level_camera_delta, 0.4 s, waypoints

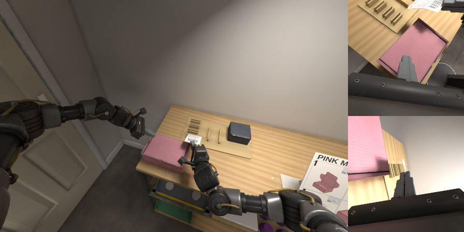R 93 590 435, -13 27 96, 9 -96 28, 0. L -112 592 496, 67 74 10, 14 0 -99, 0. Base. Camera 752, 0 68 74, 100 0 0

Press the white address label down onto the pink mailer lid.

R369499465500503500499 L500500500 B500500500
